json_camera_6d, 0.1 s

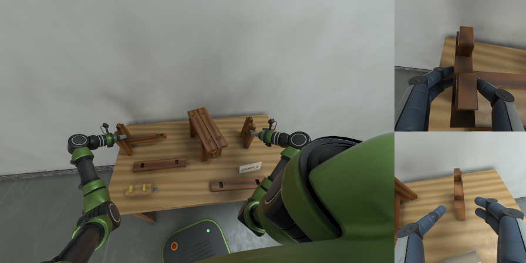R 340 0 777, -2 -20 98, 100 -2 2, 53, tips 0 -35 145, 12 34 146, -12 35 146. L -462 31 842, -3 -8 100, 99 -13 1, 20, tips 0 20 145, 12 -17 145, -12 -17 145. Base. Camera 1578, 0 -63 -78
{"right": {"position": [0.340, 0.000, 0.777], "rotation": [-0.012, -0.979, -0.204, 1.000, -0.015, 0.016], "gripper": 0.053, "thumb": [0.000, -0.035, 0.145], "index": [0.012, 0.034, 0.146], "middle": [-0.012, 0.035, 0.146]}, "left": {"position": [-0.462, 0.031, 0.842], "rotation": [-0.133, -0.987, -0.087, 0.991, -0.134, 0.014], "gripper": 0.020, "thumb": [0.000, 0.020, 0.145], "index": [0.012, -0.017, 0.145], "middle": [-0.012, -0.017, 0.145]}, "base": [0.000, 0.000, 0.000]}

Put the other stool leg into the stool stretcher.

{"right": {"position": [0.339, 0.000, 0.781], "rotation": [-0.012, -0.979, -0.204, 1.000, -0.015, 0.016], "gripper": 0.051, "thumb": [0.000, -0.033, 0.145], "index": [0.012, 0.032, 0.146], "middle": [-0.012, 0.032, 0.147]}, "left": {"position": [-0.463, 0.031, 0.843], "rotation": [-0.134, -0.987, -0.088, 0.991, -0.136, 0.012], "gripper": 0.005, "thumb": [0.000, -0.004, 0.134], "index": [0.012, -0.001, 0.139], "middle": [-0.012, 0.000, 0.138]}, "base": [0.000, 0.000, 0.001]}
